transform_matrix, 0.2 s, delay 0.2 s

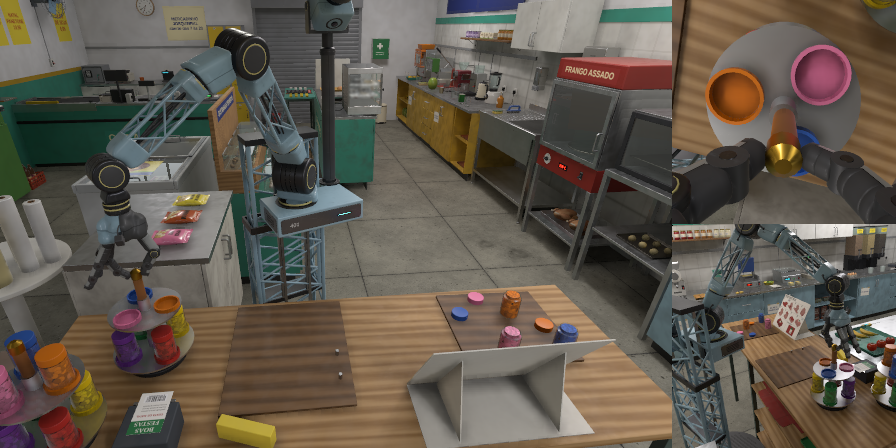R 323 -582 310, 0 0 -100, -15 -99 0, 21, tips 0 -24 176, 30 105 172, 0 21 178, -30 94 176. Base. Camera 1375 -521 899, -79 42 -45, 47 88 0
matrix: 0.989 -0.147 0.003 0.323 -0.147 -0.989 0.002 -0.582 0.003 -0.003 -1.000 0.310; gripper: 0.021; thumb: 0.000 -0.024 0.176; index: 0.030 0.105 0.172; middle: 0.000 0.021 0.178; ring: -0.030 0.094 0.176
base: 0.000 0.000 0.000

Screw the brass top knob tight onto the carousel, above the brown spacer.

matrix: 0.606 -0.795 0.005 0.324 -0.795 -0.606 0.000 -0.581 0.003 -0.004 -1.000 0.311; gripper: 0.007; thumb: 0.000 -0.010 0.171; index: 0.030 0.109 0.169; middle: 0.000 0.000 0.169
